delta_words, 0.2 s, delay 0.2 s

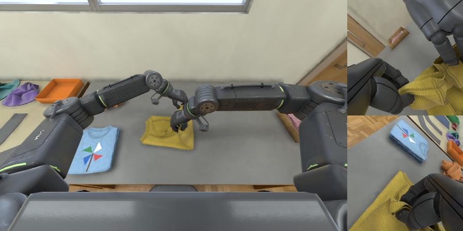R 29 449 242, 14 99 -1, -98 15 10, 2, tips 14 34 103, 18 49 105, 3 48 105, -11 44 103, -23 45 92. L 38 448 363, 15 99 0, -99 15 1, 1, tips 14 -36 102, 18 -50 106, 3 -50 105, -11 -44 102, -23 -46 92. Base. Head 0 54. Camera 1385, 0 82 58, 100 0 0

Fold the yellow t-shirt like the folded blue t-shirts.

R right 1 near 1 close 2t501513495i499490496m501497499r500500500l500500500 L right 1 near 1 tipaway 0 close 1t500489496i499511496m501504498r500500500l500500500 B500551501
